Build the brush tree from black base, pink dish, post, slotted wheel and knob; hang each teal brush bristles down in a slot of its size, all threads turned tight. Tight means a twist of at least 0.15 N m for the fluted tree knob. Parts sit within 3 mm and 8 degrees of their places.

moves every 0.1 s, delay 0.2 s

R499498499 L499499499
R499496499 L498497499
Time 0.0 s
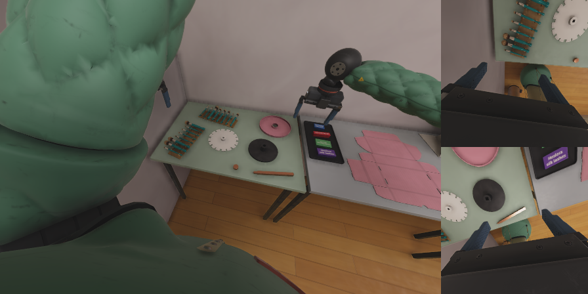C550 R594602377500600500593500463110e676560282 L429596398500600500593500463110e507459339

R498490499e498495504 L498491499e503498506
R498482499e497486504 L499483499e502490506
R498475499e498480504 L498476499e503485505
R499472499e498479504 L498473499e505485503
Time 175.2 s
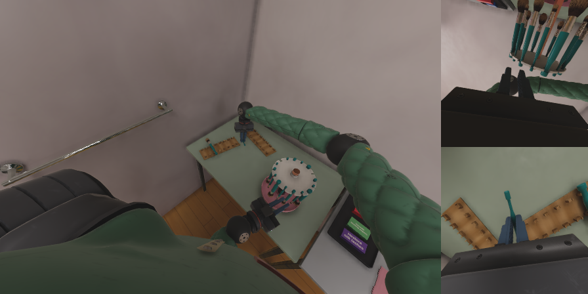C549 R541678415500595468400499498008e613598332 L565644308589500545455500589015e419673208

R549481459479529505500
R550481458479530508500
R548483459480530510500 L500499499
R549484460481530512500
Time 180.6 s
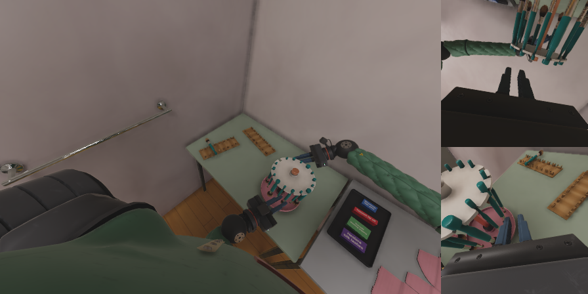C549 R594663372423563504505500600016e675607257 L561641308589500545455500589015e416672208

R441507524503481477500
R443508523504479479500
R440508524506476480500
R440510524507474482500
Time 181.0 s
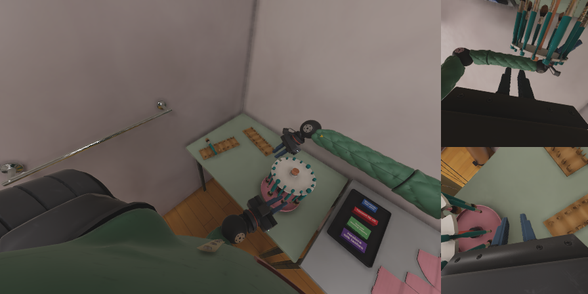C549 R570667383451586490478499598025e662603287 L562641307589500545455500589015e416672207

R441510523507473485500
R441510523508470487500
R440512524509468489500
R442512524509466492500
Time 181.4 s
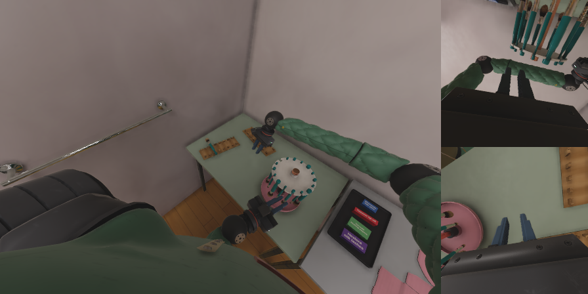C549 R545672393479597485442500582025e639600314 L562641307589500545455500589015e417672207

R444513523509465494500e442493539
R446513523508465496500
R448513522507465498500
R450514519506464499500
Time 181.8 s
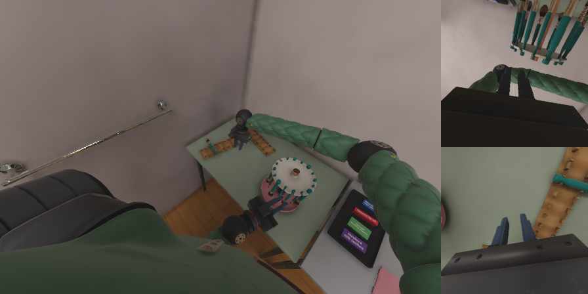C549 R517679404497600492407500536025e615597331 L562641307589500545455500589015e417671206

R452513519505464500500
R454513518503464500500
R457512517502465501500
R466510513502471501500
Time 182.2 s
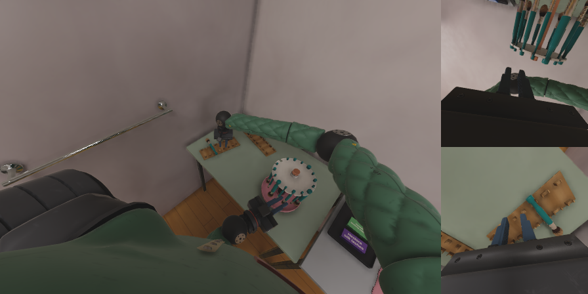C549 R497685413500600498401500484025e593597339 L562641307589500545455500589015e417672206

R477507509502480501500
R489503504501489500500
R496500501
hold
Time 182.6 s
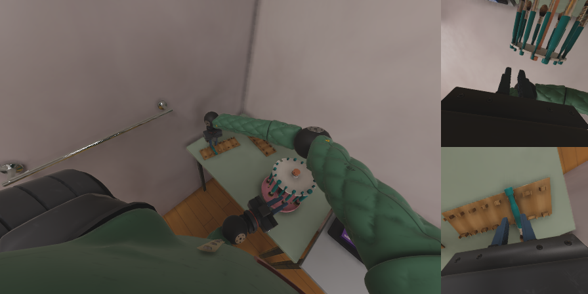C549 R486689417500600500412500453025e580598341 L563641307589500545455500589015e418672206

hold
R500498498
hold
hold
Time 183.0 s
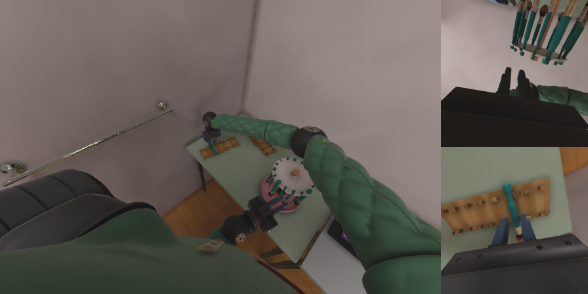C549 R486689417500600500412500453025e579598341 L563641307589500545455500589015e417672206

R501498499
R502498499
R503498498
R503498498
hold
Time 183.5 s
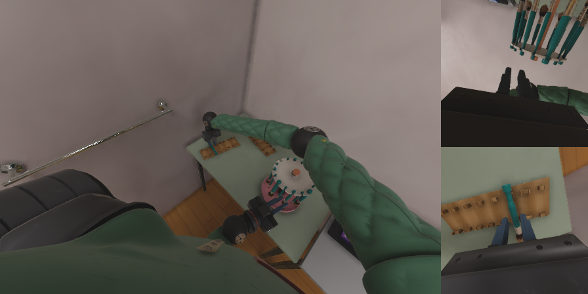C549 R486689417500600500412500453025e580598341 L563641307589500545455500589015e418672206

hold
hold
R501503497500499501500
R501507496500498501500
R501511496
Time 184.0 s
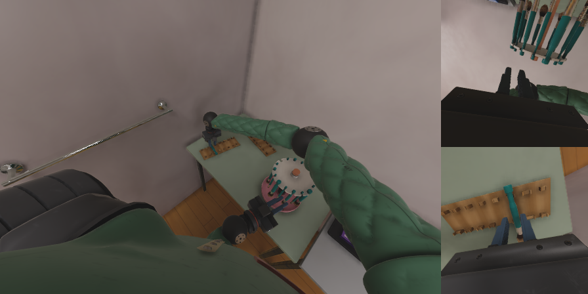C549 R486689417500600500412500453025e580598341 L563641307589500545455500589015e418672206

R501511497
R501511498
R501509498
R501507498
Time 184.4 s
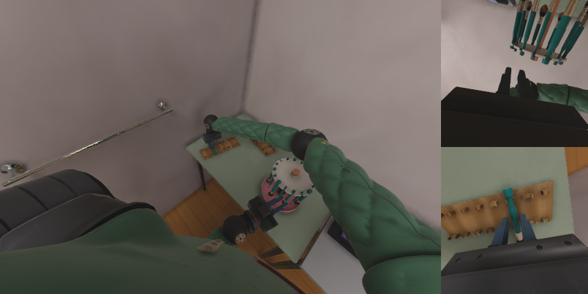C549 R487695416500600500413499451025e580601340 L563641307589500545455500589015e417672206

R501504498501500500486
hold
hold
hold
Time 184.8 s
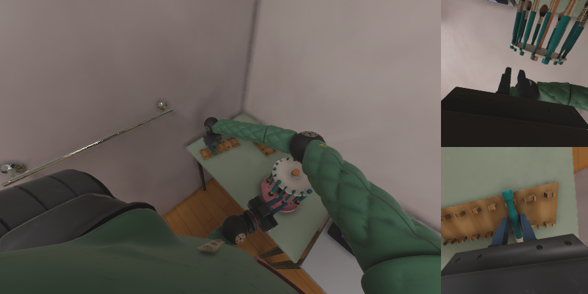C549 R487698416500600500413500451025e579602340 L563641307589500545455500589015e418672206

R501496499
R501486499
R504473497498501499500
R519464487491506496500
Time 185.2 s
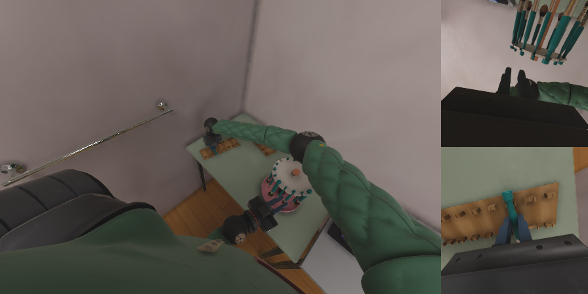C549 R487697416500600500413500451016e580601340 L563641307589500545455500589015e418672206

R536461476483512494500
R548463469477515493500
R553466466473516493500
R554469464471517495500
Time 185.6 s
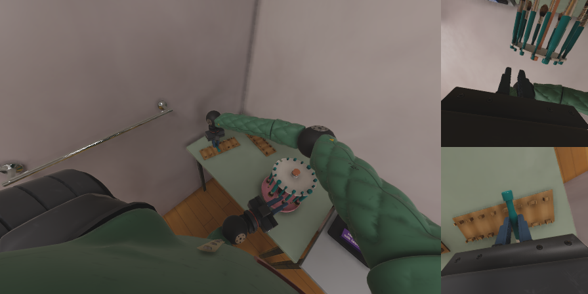C549 R497683410505599484407498462016e590594341 L563641307589500545455500589015e418672206

R554472464471517497500
R554475464471517498500e534496490
R554477464471517500500e536479493
R555479464471517502500e538475492
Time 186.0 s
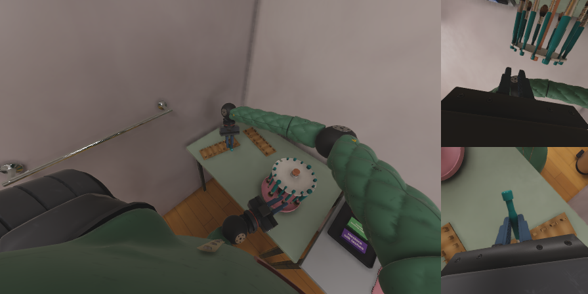C549 R520671395502584446401495487016e605593336 L563641307589500545455500589015e417672206

R554480465472517505500e540483486
R554484465472518507500e542498479
R554486466472518508500e543512471
R553490467474517510500e542522466
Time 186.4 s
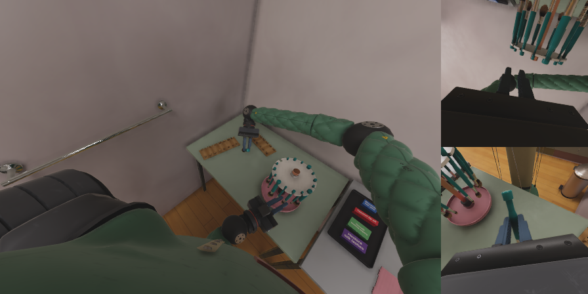C549 R542662381483555418402491515016e624585330 L562641307589500545455500589015e417671206

R552492467475517511500
R540495474480513510500
R528497481486509508500
R513498490493505504500
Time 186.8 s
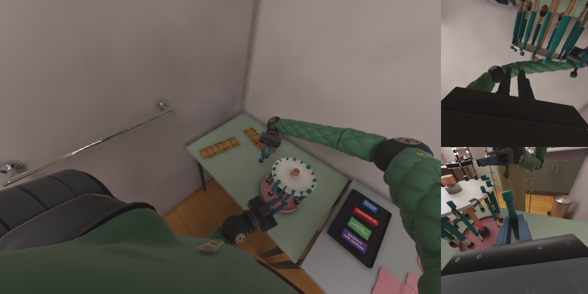C549 R564659368456519412410489542016e642593315 L562641307589500545455500589015e416672207

R504499496497502501500
hold
hold
hold
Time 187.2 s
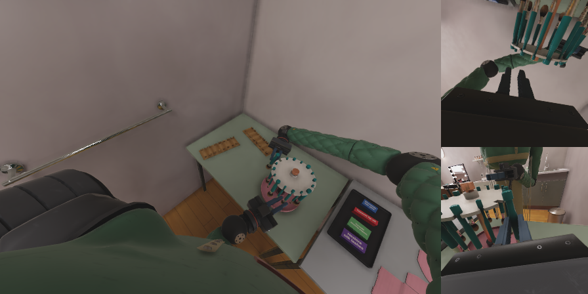C549 R569659365450508414414489549016e645595311 L562641307589500545455500589015e416672207

hold
hold
R498498500
R496499500
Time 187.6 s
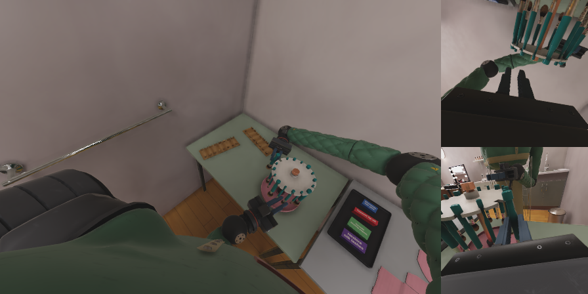C549 R569659365450508414414488549016e645595311 L562641307589500545455500589015e416672207

hold
hold
R499498499
hold
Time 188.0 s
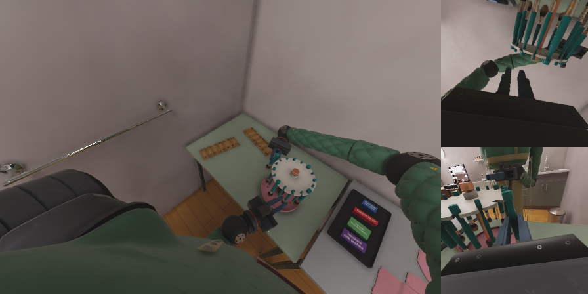C549 R569659365450508414414489549016e644595311 L562641307589500545455500589015e416672207

R500498498
R503498494
R505497490
R505498488
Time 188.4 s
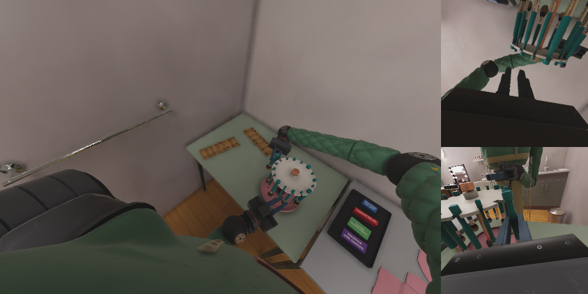C549 R570659364450508414414488549016e645595311 L562641307589500545455500589015e416672207

R504499488
R503500489
R502501493
R500502496
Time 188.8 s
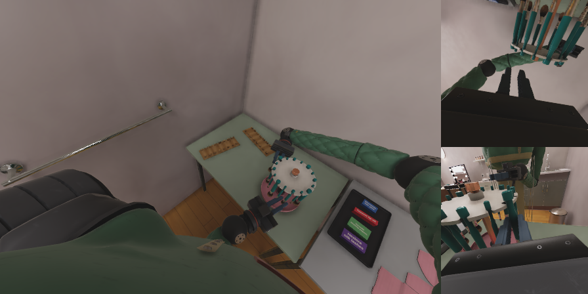C549 R572659359450508414414488549016e649595307 L562641307589500545455500589015e416672207

R499502498500500500510
R499501500500500500504
R499499500
hold
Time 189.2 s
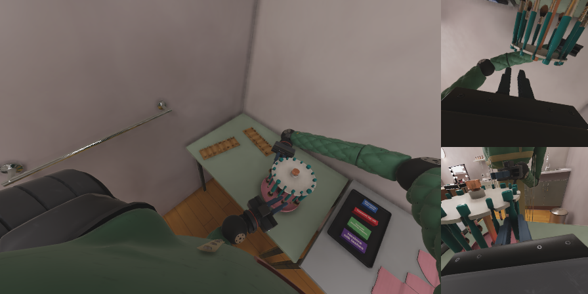C549 R572660359450508414414488549026e649595307 L562641307589500545455500589015e416672207

hold
hold
R500499503
R504498514
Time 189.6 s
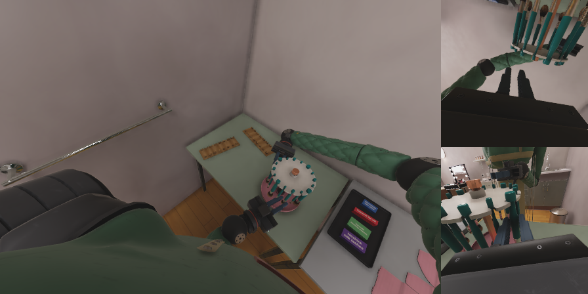C549 R572660359450508414414488549020e649595307 L562641307589500545455500589015e416672207

R505497525e479491525
R501497530e470474539
R497496528e468468539
R497497517e476479527
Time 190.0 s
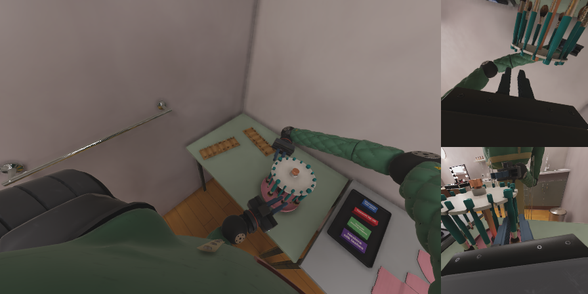C549 R574660368450507414414488549020e642590315 L562641307589500545455500589015e416672207

Re487493513
R500498499
hold
hold
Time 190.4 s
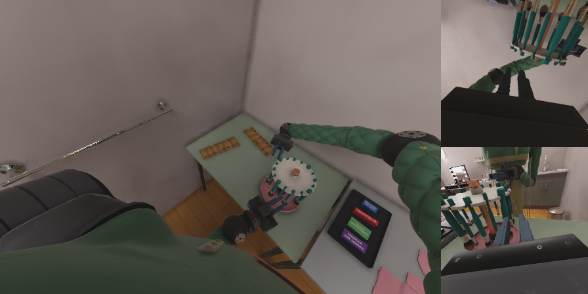C549 R574659372450508414414488549020e638583321 L562641307589500545455500589015e416671207

hold
hold
hold
hold
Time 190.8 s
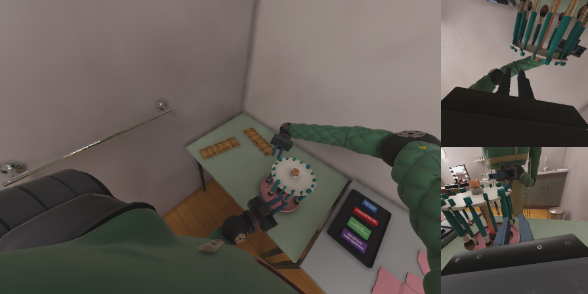C549 R574659372450508414414488549020e637583322 L562641307589500545455500589015e416672207

hold
hold
R499499499
hold
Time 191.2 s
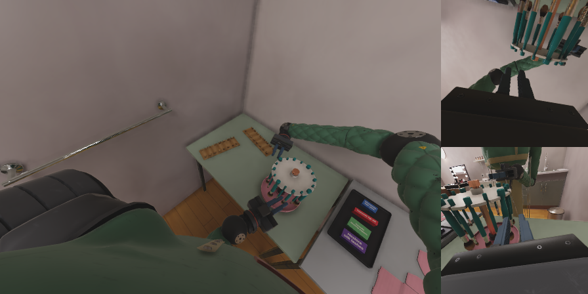C549 R574659372450508414414488549020e637583322 L562641307589500545455500589015e416671207

hold
hold
R499485499504502497511
R498471499509506494500
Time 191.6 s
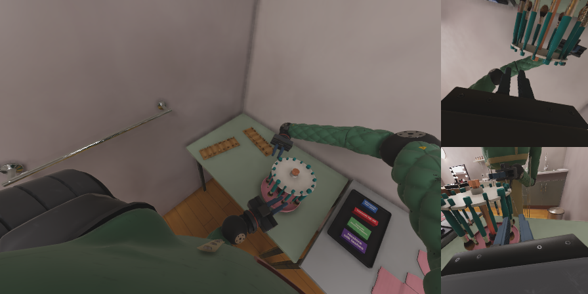C549 R573659372450508414414489549020e637583321 L562641307589500545455500589015e416671206

R499460498515511488500
R499458497520516482500
R500465495522518478500
R499480493522519477500e533440468 Le505503503
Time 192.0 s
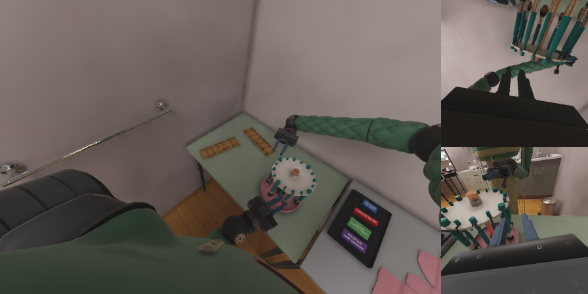C549 R573643371440539430422492562031e653564313 L562641306589500545455500589015e416671206

R498491490521519475500e525442470
R498495488519519473500
R499498483517519472500e512448476
R500499479515518473500e509461479
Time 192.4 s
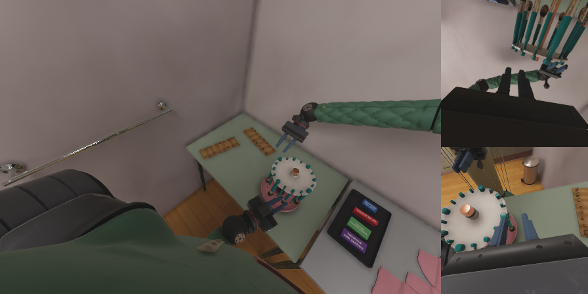C549 R573640367448577463440497580031e664537300 L562641307589500545455500589015e416672207

R500499480511514478500e507477484
R500498485508510484500e503487491
R500499492504506491500e502498496
R499499497501503496500e503506498
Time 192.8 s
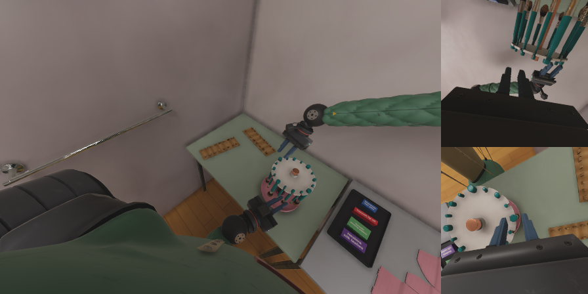C549 R574640360467593485455499589031e668524293 L562641307589500545455500589015e416672208

hold
hold
hold
hold
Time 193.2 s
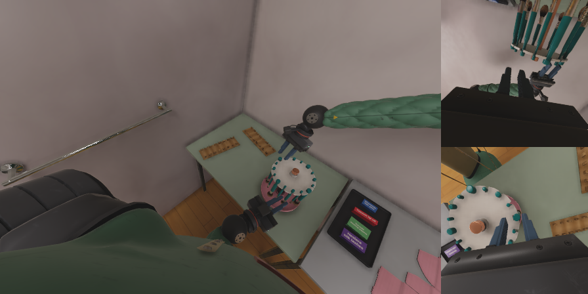C549 R573640359469594485457500590031e668525292 L562641307589500545455500589015e416672207

hold
R499502500
R499506500
R498509500
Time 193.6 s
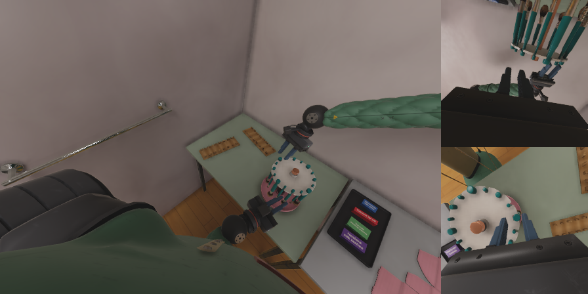C549 R574641360469594485457500590031e668525292 L562641307589500545455500589015e416672207

R498511500
R498511499
R499508499
R499504500
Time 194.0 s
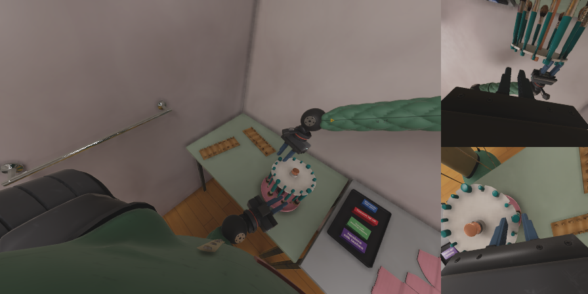C549 R573646359469594485456500590031e668528293 L562641307589500545455500589015e416672207

hold
R499499499
R499498499500499499485
hold
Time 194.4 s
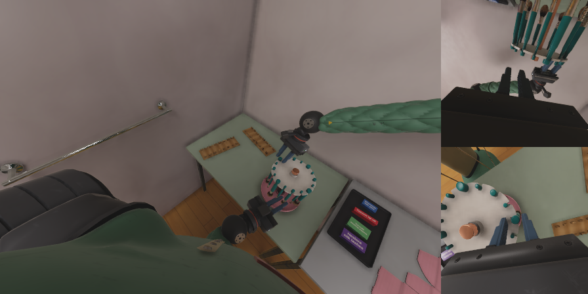C549 R573647359469594485456500590031e668529294 L562641307589500545455500589015e416672207

R499498500500500500500
hold
hold
hold
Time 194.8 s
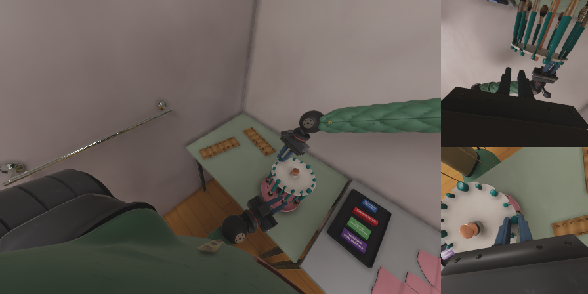C549 R573647360469594485456500590017e668529294 L562641307589500545455500589015e416672207

hold
hold
R498499499500500500513
hold
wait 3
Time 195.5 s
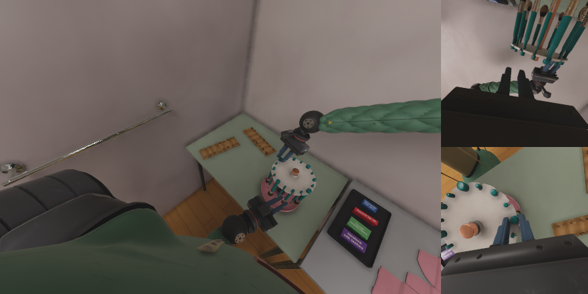C549 R573647359469594485456500590030e668529294 L562641307589500545455500589015e416672207

hold
R499497500
R499488500
R499478499
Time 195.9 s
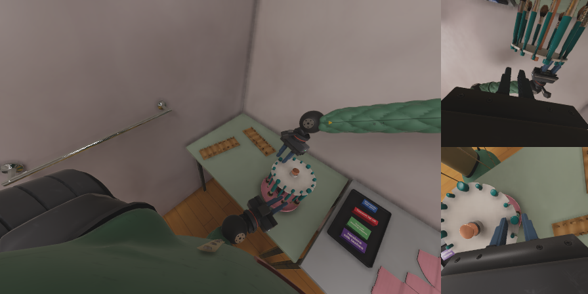C549 R573647359469594485456500590030e668529294 L562641307589500545455500589015e416672207

R498471499
R498469499
R498470499
R499475499
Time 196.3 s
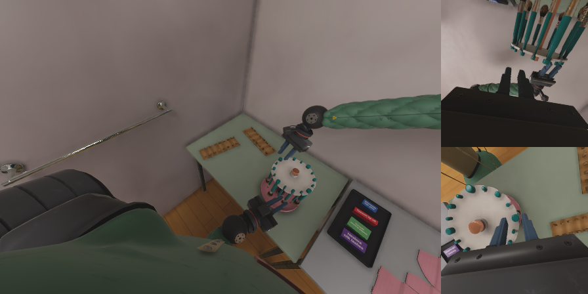C549 R573638360469594485456500590030e669524291 L562641307589500545455500589015e416672207

R499485500
R499493500
hold
hold
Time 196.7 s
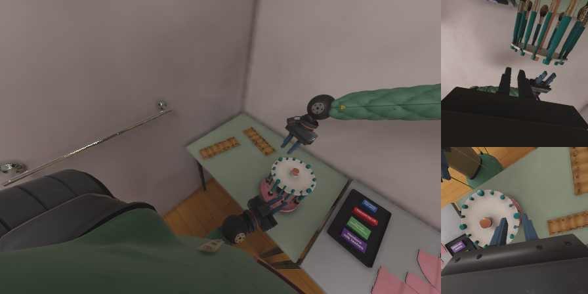C549 R573629360469594485456500590030e670521289 L562641307589500545455500589015e416672207

hold
R498489499500500500540 L493491496500500500540
R498480499500500500540e500490496 L488484494500500500540
R498474499501500500540 L485481492500500500540
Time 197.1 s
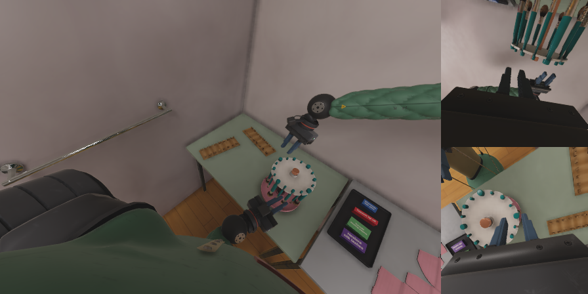C549 R573628359469594485456500590030e670520288 L561640307589500545455500589015e416671206

R498476498500500499535 L486483493500500500540
R499485499 L491489496500500500525
R499494500500500500500 L496495499
hold
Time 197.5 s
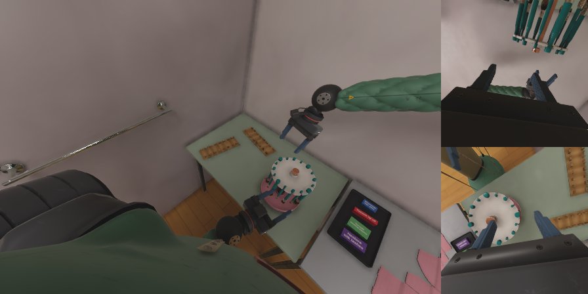C549 R574619360470594485456500590080e670515286 L556633304589500545455500589080e414669203

hold
hold
R498498499
R497497499
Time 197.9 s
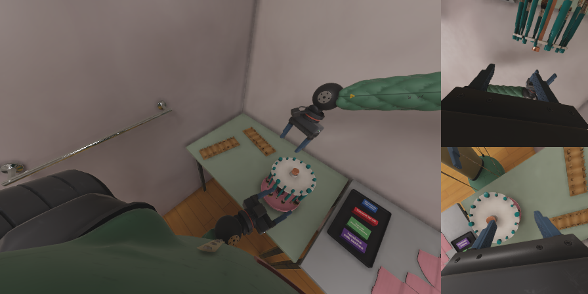C549 R573620359469594485456500590080e670515285 L556633304589500545455500589080e414669202

L498499498
hold
hold
hold
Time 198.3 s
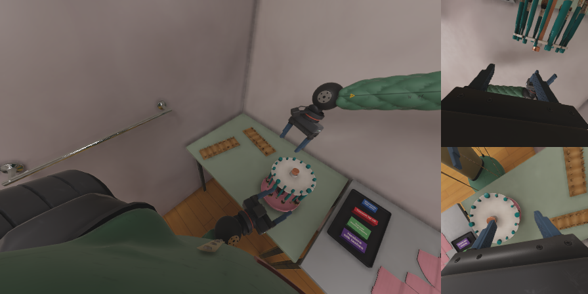C549 R573619360469594485456500590080e670515286 L556633304589500545455500589080e414669202

hold
hold
hold
hold
